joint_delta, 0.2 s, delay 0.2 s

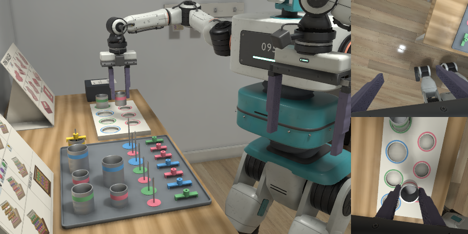R joints 68 116 -74 105 -82 84 -76, 235 -599 917, 1 0 -100, -91 41 0, 43. L joints 109 58 -81 117 -68 108 -116, 362 247 1056, 0 0 -100, 0 -100 0, 128. Torso joints 329. Base. Camera 991 606 1351, -61 -71 -35, -76 65 -1

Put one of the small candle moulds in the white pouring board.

R516545422372514465317491 L500500500500500500500500 B500500500
